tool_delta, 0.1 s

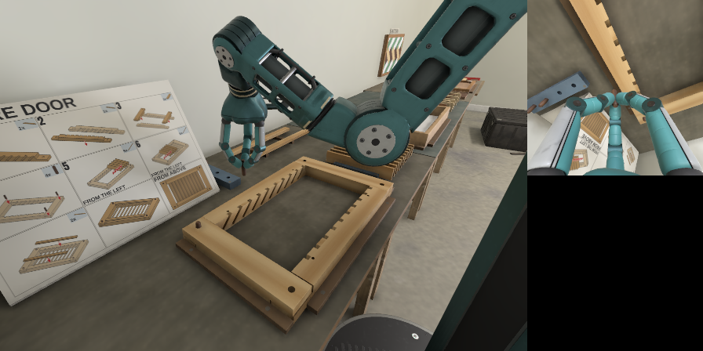R -50 250 525, -7 99 -7, -13 -8 -99, 5, tips 0 -10 151, 9 5 152, -10 6 152. Base. Camera 357, -1 48 88, 100 2 0

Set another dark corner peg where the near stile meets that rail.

R521544500500502481495t500511494i484491490m516491490 B500500500
